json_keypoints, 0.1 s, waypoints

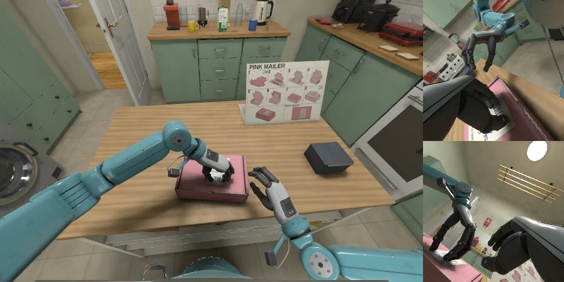R 363 -127 944, 77 42 -48, 49 10 87, 24, tips 15 27 125, 21 66 125, 4 66 126. L 399 -21 891, 0 -5 -100, 7 100 -5, 29, tips 20 -26 124, 21 -70 125, 4 -70 125. Base. Head 0 49. Camera 140 0 1377, 66 0 -75, 0 -100 0
{"right": {"points": [270.6, -177.4, 1001.6, 352.1, -129.3, 924.6, 373.8, -125.1, 962.9], "thumb": [14.8, 27.1, 124.5], "index": [20.7, 66.4, 125.3], "middle": [4.3, 66.2, 125.7]}, "left": {"points": [398.7, -14.7, 1010.4, 400.5, 3.9, 889.3, 396.9, -45.0, 891.7], "thumb": [20.4, -25.8, 124.3], "index": [21.0, -69.7, 125.4], "middle": [3.9, -70.2, 125.0]}, "base": [0.0, 0.0, 0.000], "head": [0.000, 0.849]}

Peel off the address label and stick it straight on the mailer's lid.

{"right": {"points": [271.2, -177.5, 1001.3, 352.7, -129.4, 924.2, 374.4, -125.1, 962.5], "thumb": [15.0, 28.5, 124.5], "index": [20.6, 66.5, 125.3], "middle": [3.8, 65.3, 125.6]}, "left": {"points": [424.0, -15.5, 1005.4, 425.6, 4.6, 884.2, 421.9, -47.8, 886.9], "thumb": [20.7, -22.7, 125.0], "index": [21.0, -69.3, 125.7], "middle": [3.7, -70.5, 124.2]}, "base": [-0.3, -0.4, 0.000], "head": [-0.003, 0.849]}
